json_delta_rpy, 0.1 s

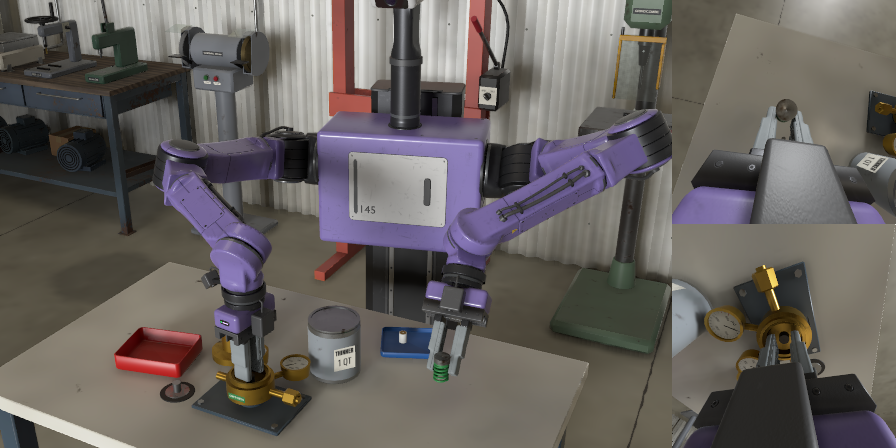R 582 -156 881, 0 0 -100, 94 -34 0, 20. L 566 157 924, 64 -11 -76, -16 -99 0, 23. Base. Camera 1606 274 1607, -89 -24 -39, -26 97 -2

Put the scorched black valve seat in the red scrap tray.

{"right": {"position": {"x": 0.0, "y": -0.2, "z": -2.2}}, "left": {"grip": 0.00}}
